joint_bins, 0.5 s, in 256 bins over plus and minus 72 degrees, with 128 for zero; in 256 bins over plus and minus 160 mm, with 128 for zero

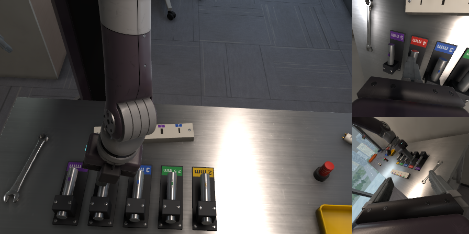R joints 20 2 83 97 -74 -68 -158, 355 -85 986, 53 76 -39, 66 -65 -38, 94. L joints 5 59 22 67 30 38 -30, 527 160 856, 0 -31 -95, 0 95 -31, 0. Torso joints 782. Camera 803 284 1443, -60 3 -80, -2 100 5

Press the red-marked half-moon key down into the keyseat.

129 127 128 129 127 128 127 255 127 121 129 133 128 129 129 0 128
